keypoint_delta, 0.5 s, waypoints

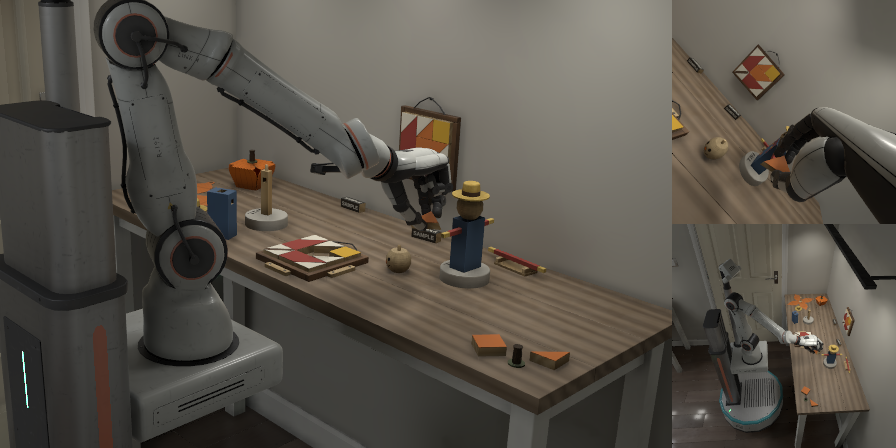R 189 534 1663, 40 88 24, 49 -43 76, 21, tips 22 46 176, 34 88 178, 9 88 178, -14 60 79, -31 59 72. Base. Camera 1499, 1 32 95, 100 -3 0

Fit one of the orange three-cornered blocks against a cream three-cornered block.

R379533635441511482407538472t501510498i499495499m500496498r500500500l501499500
